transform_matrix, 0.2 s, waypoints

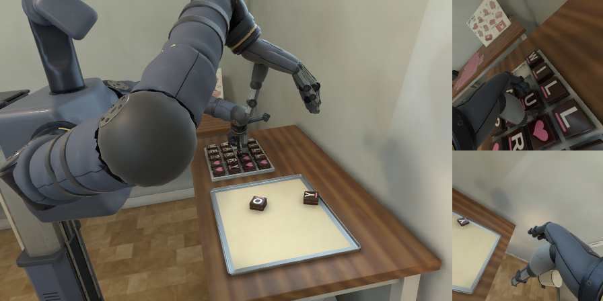R 489 -141 408, 0 0 -100, 100 0 0, 96, tips 15 -12 123, 21 106 124, 4 106 125, -13 107 122, -28 104 102. L 452 501 29, 0 1 -100, 9 -100 0, 38, tips 16 -20 124, 24 -73 125, 6 -73 125, -10 -41 61, -22 -41 55. Camera 374 -742 601, 1 91 -41, 99 -5 -10
right matrix: 0.000 1.000 -0.001 0.489 1.000 0.000 0.000 -0.141 0.000 -0.001 -1.000 0.408; gripper: 0.096; thumb: 0.015 -0.012 0.123; index: 0.021 0.106 0.124; middle: 0.004 0.106 0.125; ring: -0.013 0.107 0.122; little: -0.028 0.104 0.102
left matrix: 0.996 0.094 0.001 0.452 0.094 -0.996 0.005 0.501 0.001 -0.005 -1.000 0.029; gripper: 0.038; thumb: 0.016 -0.020 0.124; index: 0.024 -0.073 0.125; middle: 0.006 -0.073 0.125; ring: -0.010 -0.041 0.061; little: -0.022 -0.041 0.055

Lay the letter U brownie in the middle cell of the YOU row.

right matrix: 0.001 1.000 -0.001 0.489 1.000 -0.001 0.000 -0.141 0.000 -0.001 -1.000 0.408
left matrix: 0.996 0.094 0.003 0.452 0.094 -0.996 0.005 0.501 0.003 -0.005 -1.000 0.027; gripper: 0.041; thumb: 0.016 -0.018 0.124; index: 0.024 -0.075 0.125; middle: 0.006 -0.075 0.125; little: -0.021 -0.041 0.055
